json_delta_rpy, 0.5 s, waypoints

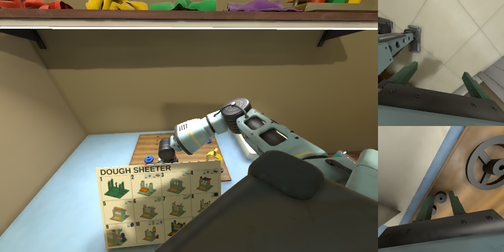R 462 -183 845, -1 0 -100, 96 27 -1, 38. L 14 323 417, -1 0 -100, 2 100 0, 110. Base. Camera 106 -49 1443, 67 -46 -59, -57 -82 0

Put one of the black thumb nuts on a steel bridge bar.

{"right": {"position": {"x": 0.2, "y": -0.1, "z": 7.3}, "grip": 0.15}, "left": {"position": {"x": -0.1, "y": 0.1, "z": 0.0}}, "base": {"forward": -0.2, "left": 0.1, "turn_left": 0.0}}
